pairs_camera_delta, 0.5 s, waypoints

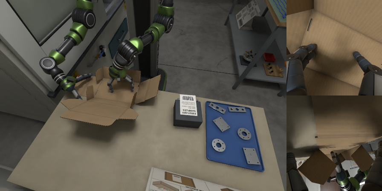R -310 -31 841, 78 28 56, -7 -85 52, 126, tips 0 -103 127, 12 103 129, -12 102 129. L -123 -37 832, 9 74 67, -99 14 -2, 99, tips 0 58 146, 12 -57 147, -12 -59 146. Base. Camera 1472, -4 -58 -82

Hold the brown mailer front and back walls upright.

R: position x=+32 y=-3 z=-4 rotation rx=-2.5 ry=+0.0 rz=+1.2 grip=-1 thumb thumb_x=+0 thumb_y=+0 thumb_z=+0 index index_x=+0 index_y=+0 index_z=+0 middle middle_x=+0 middle_y=+0 middle_z=+0 | L: position x=+3 y=+4 z=+8 rotation rx=+0.2 ry=+0.3 rz=-0.3 grip=-1 thumb thumb_x=+0 thumb_y=-1 thumb_z=+0 index index_x=+0 index_y=+0 index_z=+0 middle middle_x=+0 middle_y=+2 middle_z=+1 | base forward=+0 left=+0 turn_left=+0.0
